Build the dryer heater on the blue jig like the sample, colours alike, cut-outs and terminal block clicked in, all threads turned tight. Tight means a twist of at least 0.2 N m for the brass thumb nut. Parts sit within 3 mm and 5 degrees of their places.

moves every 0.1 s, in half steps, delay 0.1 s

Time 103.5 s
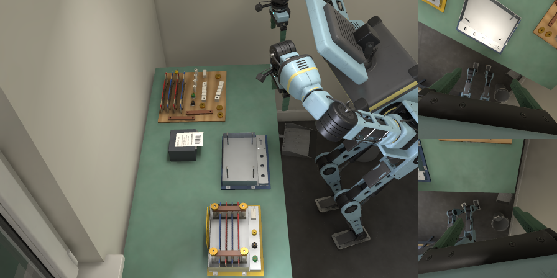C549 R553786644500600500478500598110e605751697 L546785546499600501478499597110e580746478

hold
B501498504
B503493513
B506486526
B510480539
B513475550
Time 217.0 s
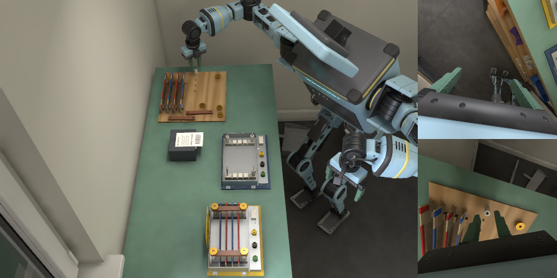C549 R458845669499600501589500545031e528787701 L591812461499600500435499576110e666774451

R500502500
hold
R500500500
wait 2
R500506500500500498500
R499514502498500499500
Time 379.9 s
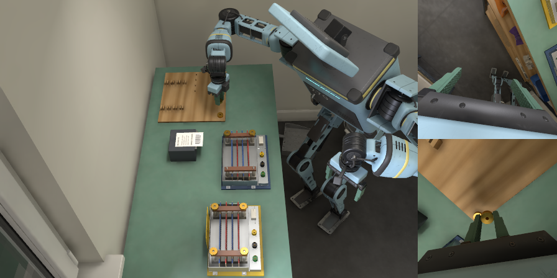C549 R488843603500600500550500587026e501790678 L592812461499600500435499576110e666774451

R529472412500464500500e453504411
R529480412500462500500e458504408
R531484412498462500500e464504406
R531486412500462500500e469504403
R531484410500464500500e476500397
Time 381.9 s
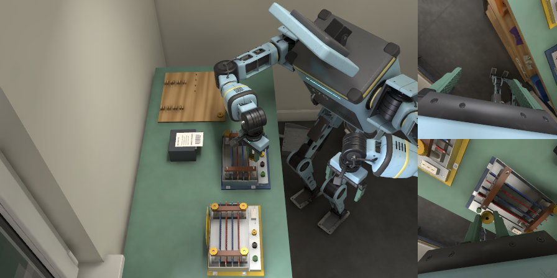C549 R519830509501600501432500573026e497786581 L592812461499600500435499576110e666774451

R500526498
R500514500
R500506500
hold
hold
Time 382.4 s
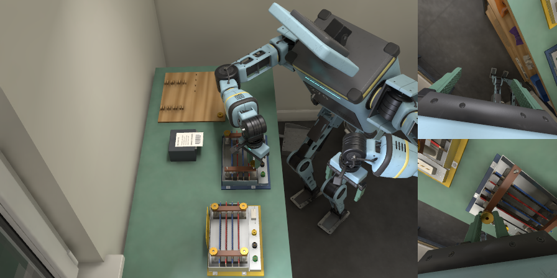C549 R519836508502600500432501573026e498790581 L591812461499600500435499576110e666774451

R500500500
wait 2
R500506502
R500512502
R500520502
R500524500
R500518500
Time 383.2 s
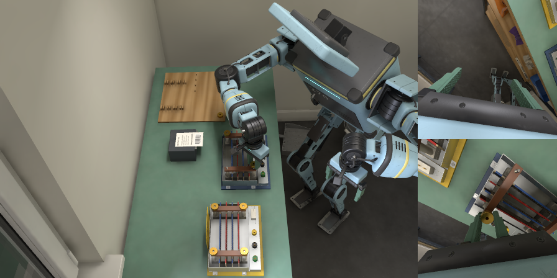C549 R519838508501600500432501573026e498791581 L591812461499600500435499576110e666774451

hold
hold
R500504500500516500500e499494502
R500502500500532500500
R500502500502542500500
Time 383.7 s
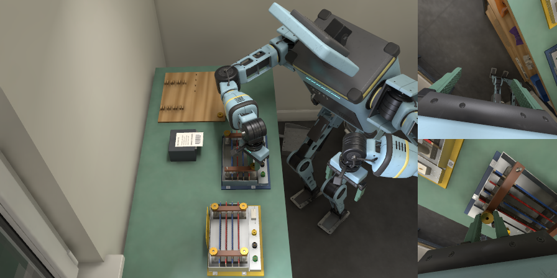C549 R519840508501600500433501574026e498792581 L592812461499600500435499576110e666774451

R500500500502546500500
R500500500500548500500
R500498500500550500500
R500498498500550500500
R500496498500548502500e501494498
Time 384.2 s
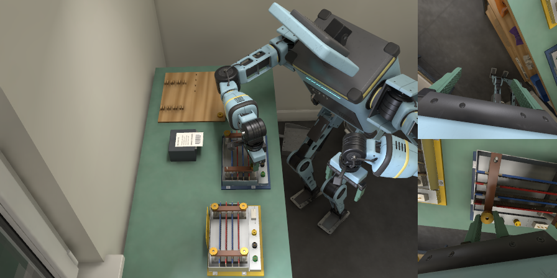C549 R519840508502600500473500596026e498792581 L591812461499600500435499576110e666774451

R500496498500548502500
R500496498500552500500
R498494499502574500500
R498494499502598501500e501496498
R498494499500610502500
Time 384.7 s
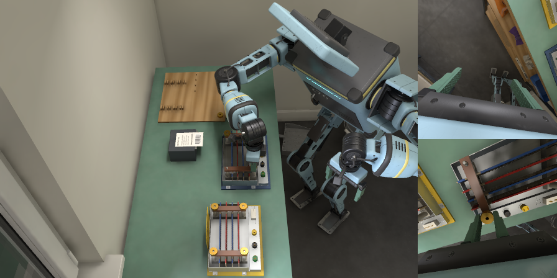C549 R519840508502600501525499597026e498793581 L591812461499600500435499576110e666774451

R498496499500604502500
R498494499500566502500
hold
R498494499500504500500
hold
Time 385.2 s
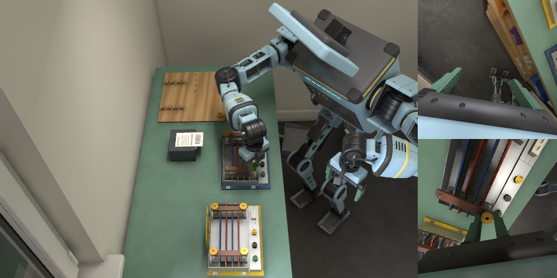C549 R519840507502600501582498558026e498794581 L591812461499600500435499576110e666774451

R498496499500496500510
R498496499500482500508
R498496499500462500500e500490500
R502500501500434500500
R500500502500408500500
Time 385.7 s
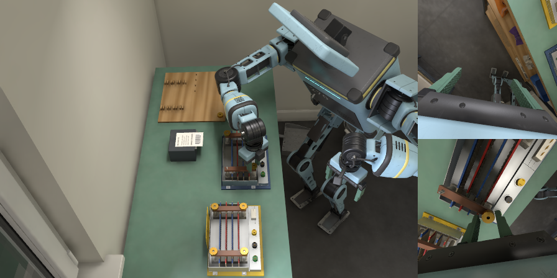C549 R519840507502600501573498568034e498793580 L591812461499600500435499576110e666774451

R500502502500398498500
R500502500500396498500e499496502
R500502500500394500500
R500500500500394500500
R500500500500396498500e499496502
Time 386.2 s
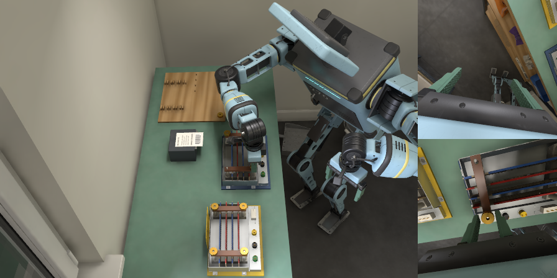C549 R519840507501600501490499600034e498792581 L591812461499600500435499576110e666774451

R500500500500396498500
R500500500500396500500
R500502500500394500500e500496500
R500500500500394498500
R500500500500396498500
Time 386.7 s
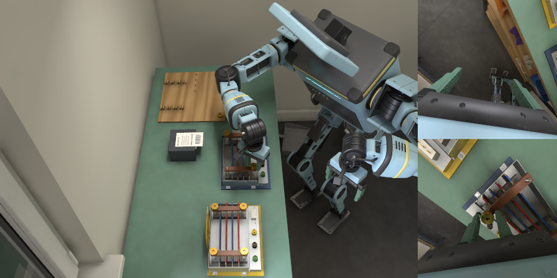C549 R519840507502600501412501548034e498791581 L591812461499600500435499576110e666774451

R500500500498396500500e499496502
R500502500498394500500
R500500500500394498500
R500500500500396498500
R500500500500396500500e500494500
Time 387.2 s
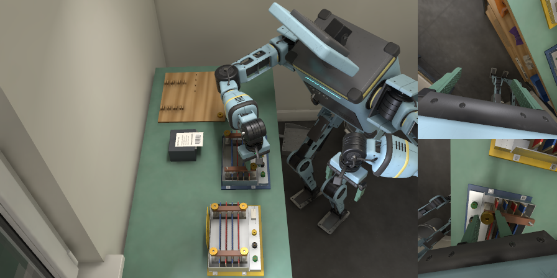C549 R519840508502600501411502454034e498791581 L591812461499600500435499576110e666774451

R499500502500396500500
R500500500498394500500
R500500500498394499500e497496505
R500500500500396498500
R498500500500396500500
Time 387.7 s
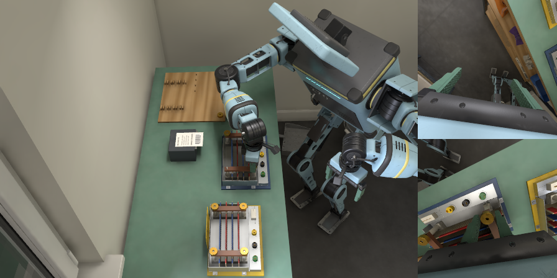C549 R519840508502600500489501401034e497790581 L591812461499600500435499576110e666774451

R500502500500394500500
R500500500500400500500e500496500
R500500500500422500500
R500500500500450500466
R502500500500490498500
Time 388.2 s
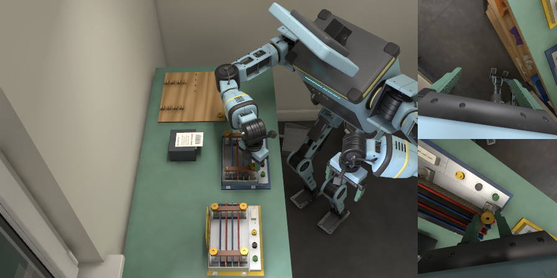C549 R518840508501600501571500429034e498790581 L591812461499600500435499576110e666774451

R500500500500526500500
R500500502500564500500
R500500502500594500500e499498502
R500500502500606500500
R500500500500608502500
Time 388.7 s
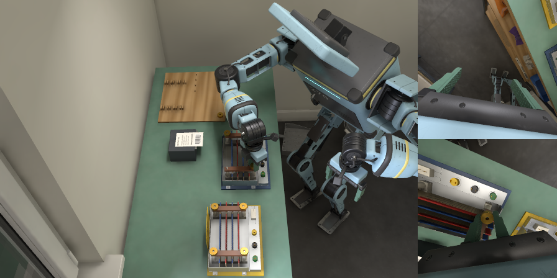C549 R519840508502600501543500410026e498790581 L591812461499600500435499576110e666774451

R500500500502608501500e501498498
R500498500500610500500
R500498500500610500500
R500498500502608501500
R500498500502608501500e501496498
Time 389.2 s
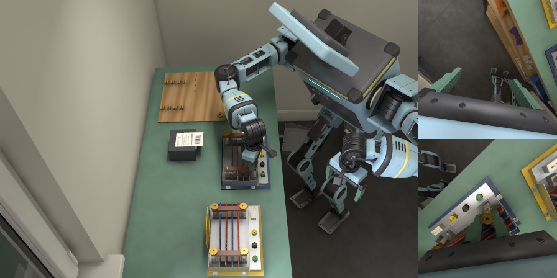C549 R519840508502600500455501411026e497791581 L591812461499600500435499576110e666774451

R500498500502608500500
R500498498500608500500
R500498498500608500500
R500498498500608500500e500496500
R498496499500610502500
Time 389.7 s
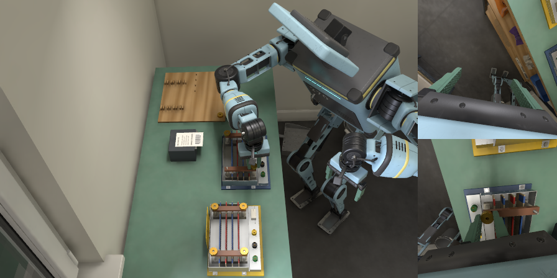C549 R519840508502600501400502500026e498792581 L591812461499600500435499576110e666774451

R498496499500610502500
R498496499500608502500
R498496499500608502500e501498498
R498496499500608502500
R498496499500608502500
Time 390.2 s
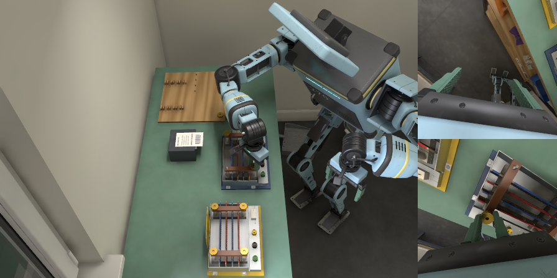C549 R519840508502600501447500585026e498792581 L591812461499600500435499576110e666774451

R498496499500610502500e500498500
R498496499500610502500
R496496501502612501500
R496496501502612500500e500500500
R498496500500604500500
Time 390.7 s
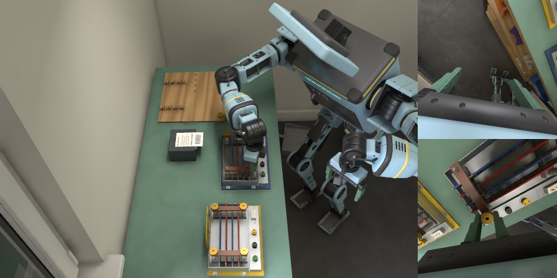C549 R519840508502600501544499590026e498793581 L592812461499600500435499576110e666774451

R498496500500566502500
hold
R498496500500504500500
hold
R498496500500498500510
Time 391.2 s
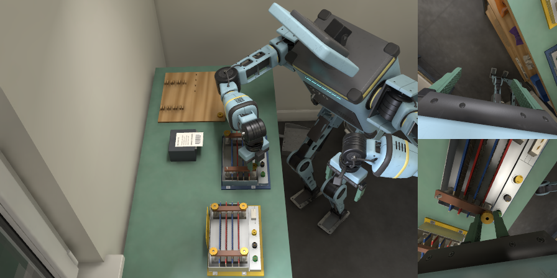C549 R519840508502600500582498557026e498793581 L591812461499600500435499576110e666774451

R498496500500482500509
R499498502500462500500
R500500500500434500500
R500502500500410500500e500492500
R502502500500398500500
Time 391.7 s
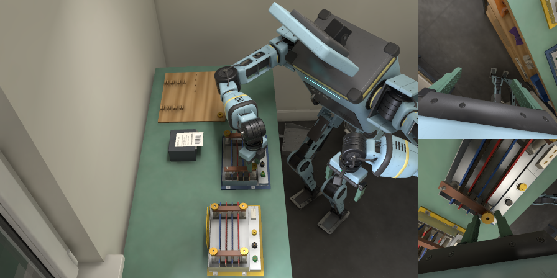C549 R518840508502600500563499578035e498793581 L591812461499600500435499576110e666774451

R500500500500396500500
R500500500500394498500
R500500500500394498500e499496502
R500502500500394500500
R500500500500396500500
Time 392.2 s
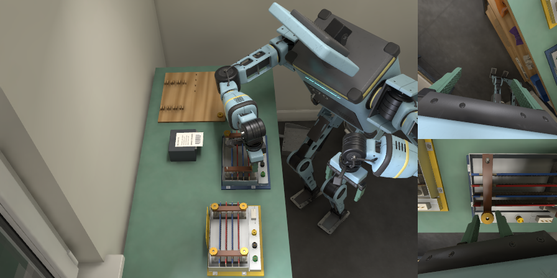C549 R519840508502600501472500596035e498792581 L591812461499600500435499576110e666774451

R500502500500396498500e499496502
R500500500500394498500
R500500500500394500500
R502500500498396500500
R500502500500396498500e499494502
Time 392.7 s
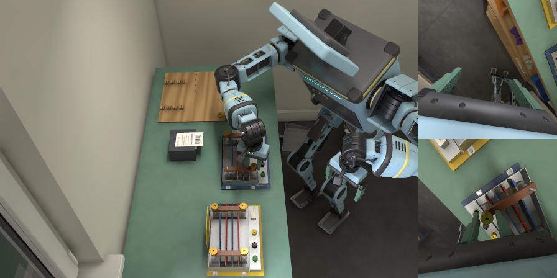C549 R519840508502600501405501530035e498791581 L591812461499600500435499576110e666774451

R500500500500394498500
R500500500500394500500
R500500502498396500500
R500500500498396500500e499496502
R500500500500396500500
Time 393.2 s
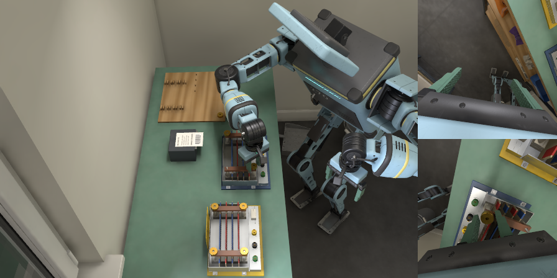C549 R519840508502600501422502438035e498791581 L591812461499600500435499576110e666774451

R500500500500394500500
R500502500500394498500
R498500500500396498500e500492498
R500500500500396500500
R500500500498394500500
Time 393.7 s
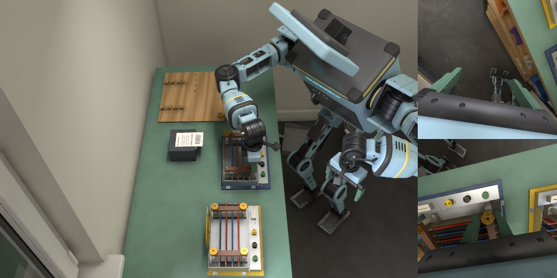C549 R519841508502600501508501400035e497790581 L591812461499600500435499576110e666774451

R502500500500398498500
R500500500500422498500
R500500500500452500465
R498500500500490500500
R500500500500526500500e500494500
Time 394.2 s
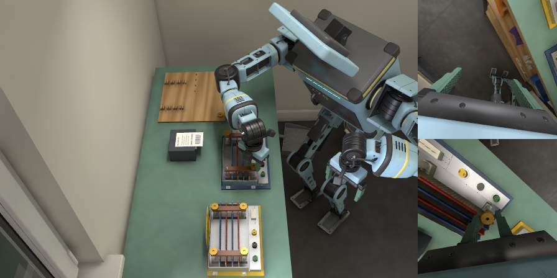C549 R519841508502600501575499434028e497791581 L591812461499600500435499576110e666774451

R498500500500566502500
R498500500500594502500
R498500500500606502500e499500502
R498500500500608502500
R498500500502608501500
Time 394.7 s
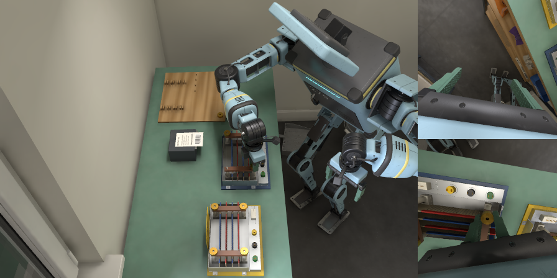C549 R519841508502600500523500403026e497790581 L591812461499600500435499576110e666774451

R498498500502608501500e501498498
R498498500502608501500
R498498500502608501500
R498498500502608501500e500498502
R498498500502610500500
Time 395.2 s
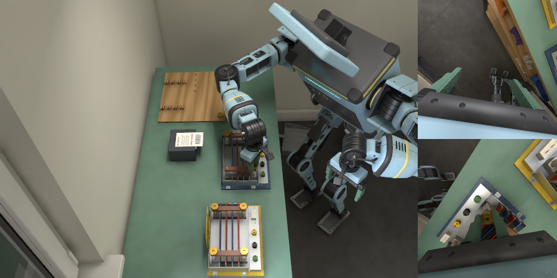C549 R519841508502600500430501428026e497791581 L592812461499600500435499576110e666774451

R498498500502610500500
R498498500502608500500e500498500
R498496500502608500500
R498496500500608502500
R498496500500608502500
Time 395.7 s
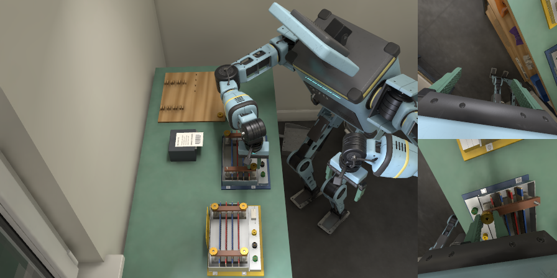C549 R519841508502600501402502521026e497791581 L592812461499600500435499576110e666774451

R498496500500608500500e501498496
R498496500500610500500
R498496500502610501500
R498496500502608501500e501498498
R498496500500608502500
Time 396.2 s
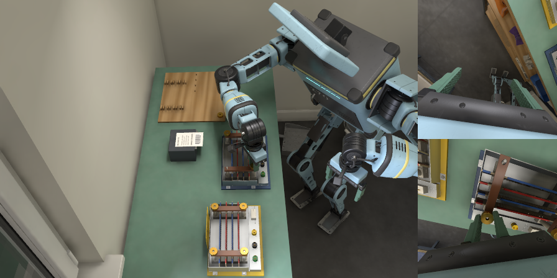C549 R519841508502600501465500594026e498792581 L592812461499600500435499576110e666774451

R498496500500610502500
R498496500502612501500e501498498
R498496500502612501500
R498496500502604501500
R498496500502566500500
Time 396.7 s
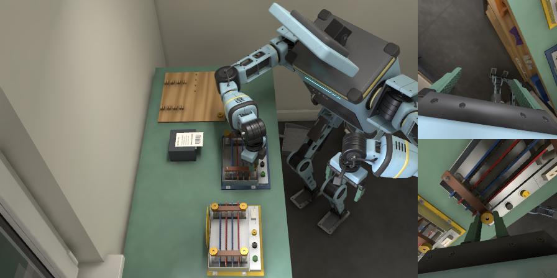C549 R519841508502600500562499578026e498793581 L592812461499600500435499576110e666774451

R498496500500524500500
hold
hold
R498496500500482500510
R498496500500462500509
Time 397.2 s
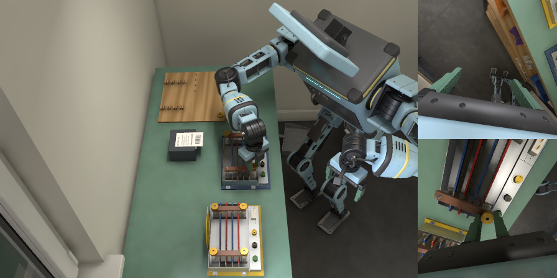C549 R519841508502600500582498557026e498794581 L591812461499600500435499576110e666774451

R500498500500432500500e500490500
R500500500500408500500
R500500500500398500500
R500502500500396498500
R502500500500394498500e500494500
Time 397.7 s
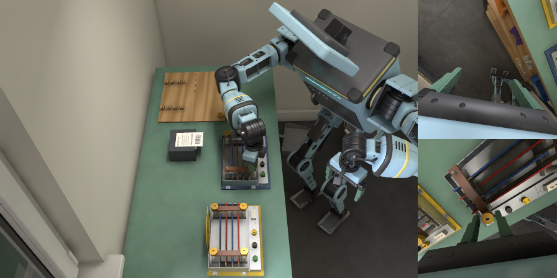C549 R518840508501600501530499595035e498793581 L591812461499600500435499576110e666774451

R500500500500394500500
R500500500500394500500
R500502500500396498500
R500500500500396498500e499494502
R500500500498394500500
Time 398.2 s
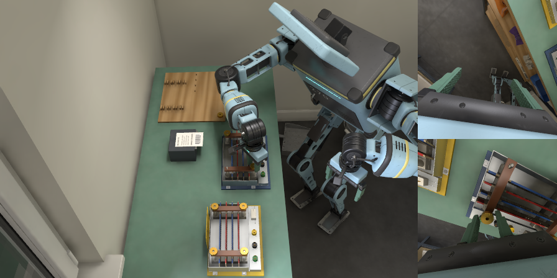C549 R519840508502600501438500578035e498792581 L591812461499600500435499576110e666773451

R500500500498394500500
R500502500500394498500
R500502500500396498500e500492498
R502502500500396500500
R500498500500394500500
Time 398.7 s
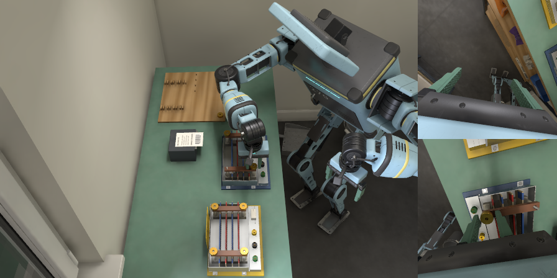C549 R519841508502600501400502492035e497791581 L591812461499600500435499576110e666774451

R500498500500394500500
R500500500498396500500
R500502500498396499500e497496505
R500502500500394498500
R498500500500394500500
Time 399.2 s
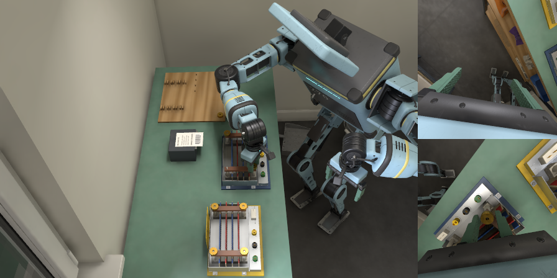C549 R519841508502600500451501413035e497791581 L591812461499600500435499576110e666774451

R500500500500394500500
R500500500500396500500e500494500
R500500500500396500500
R500500500498400499500
R502500500500422498500
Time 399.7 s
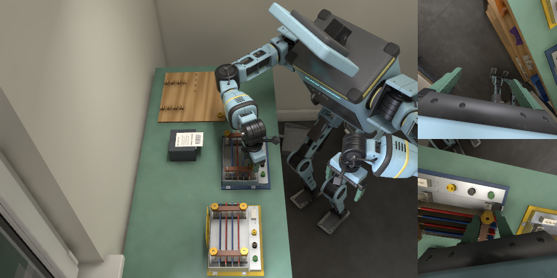C549 R518841508501600501545500411035e498790581 L591812461499600500435499576110e666774451

R500500500500450500465
R500500500500488500500
R500500500500526500500e499494502
R498500500500566500500
R500500500500594500500
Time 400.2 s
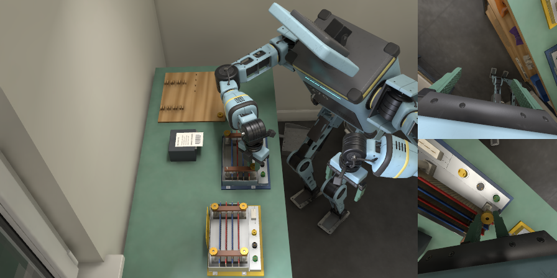C549 R519841508502600501570499429026e498790581 L591812461499600500435499576110e666774451

R500500500500606502500
R500500500500608502500e500496500
R500500500502608501500
R500498500502608500500
R500498500502608500500
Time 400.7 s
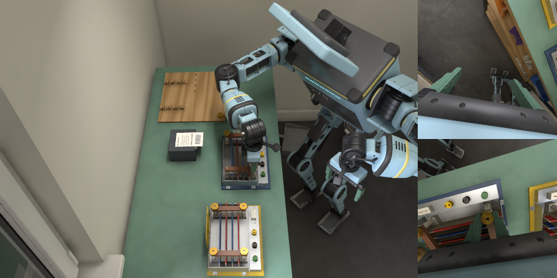C549 R519841508502600500484501401026e497790581 L591812461499600500435499576110e666774451

R500498500502608500500e501498498
R500498500502608501500
R500498500502610501500
R500498500500610500500e499498502
R500498498500608500500
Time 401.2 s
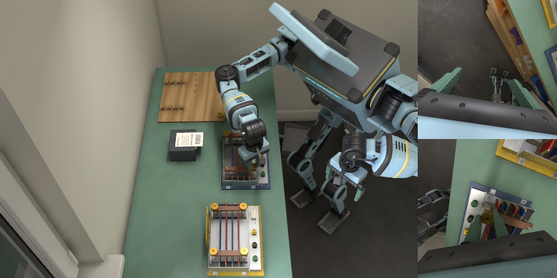C549 R519841508501600501408502461026e498791581 L591812461499600500435499576110e666774451

R500498498500608500500
R498496499500608500500
R498496499500608502500e500498500
R498496499500608502500
R498496499500608502500
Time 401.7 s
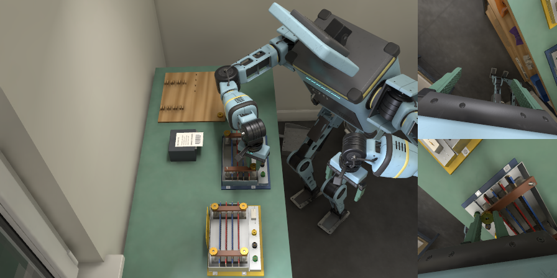C549 R519841508502600501418501557026e498792581 L591812461499600500435499576110e666774451

R498496499500608502500e500498500
R498496499500610502500
R498496500500610502500
R498496500502610501500e501496498
R498496500502610501500
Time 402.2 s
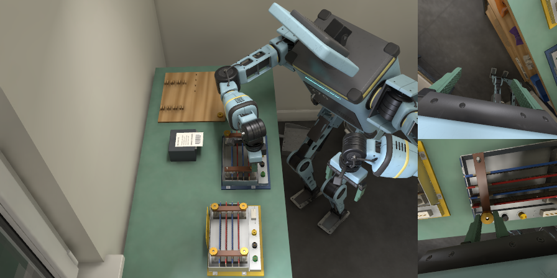C549 R519841508502600500505500600026e498793581 L592812461499600500435499576110e666774451

R498496500500612502500
R498496500500604502500
R498496500500566500500
R498496500500524500500
hold
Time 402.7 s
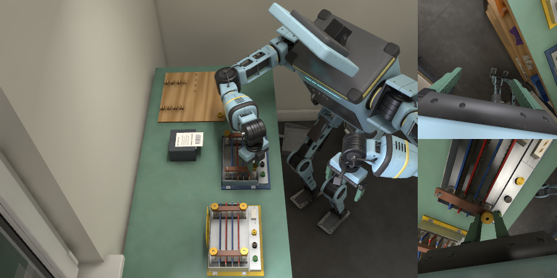C549 R519841508502600500579498561026e498794581 L591812461499600500435499576110e666774451

hold
R498496500500482500510
R498496500500462500509e500486498
R500498502500432500500
R500500500500408500500
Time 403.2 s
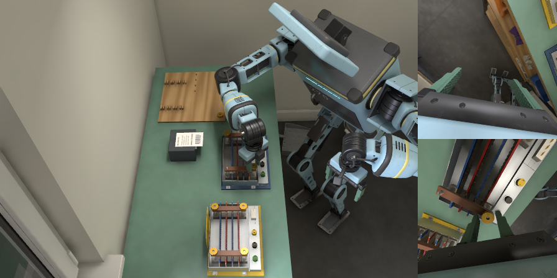C549 R519840508502600500574498568035e498793581 L591812461499600500435499576110e666774451

R500502500500398500500
R500502500500396500500
R500502500500394498500e500494500
R500500500500394498500
R500500500500396500500
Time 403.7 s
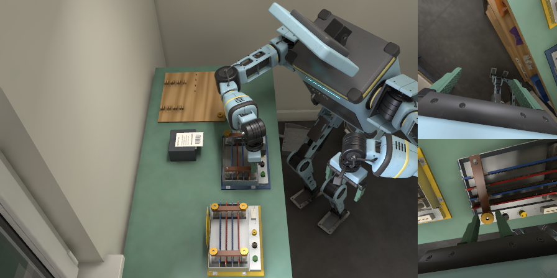C549 R519841508502600501491500600035e498792581 L591812461499600500435499576110e666774451

R502502501500396500500
R500500500500394498500e499496502
R500500500500394498500
R500500500500396500500
R500502500498394500500e500494498
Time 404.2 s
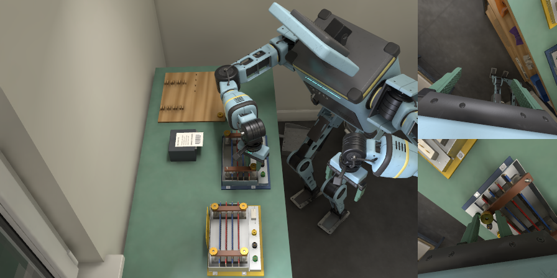C549 R519840508502600501412501548035e498791581 L591812461499600500435499576110e666774451

R500502500498394499500
R500500500500396498500
R500500500500396500500
R500500500500394500500e500494500
R500500500500394500500
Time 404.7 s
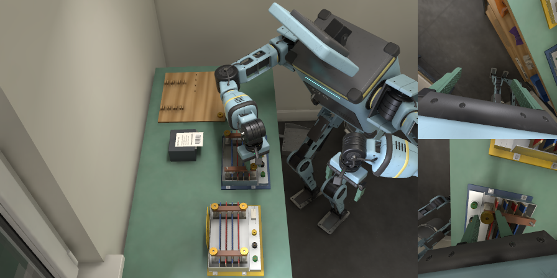C549 R519841508502600501411502454035e498791581 L591812461499600500435499576110e666774451

R500500500498396500500
R500500500498396499500
R498500500500394498500e500494500
R500500500500394500500
R502500500500396500500
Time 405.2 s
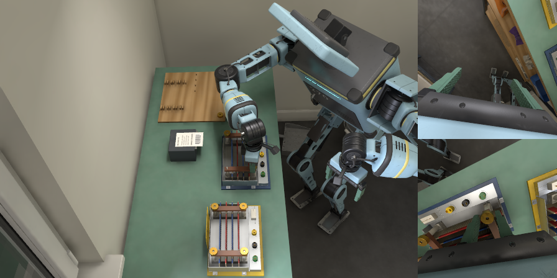C549 R518841508502600501489501401035e497791581 L591812461499600500435499576110e666774451

R502502500500396500500
R498500500498400499500e498496500
R498500500500422498500
R500500500500450500465
R502500500500488500500
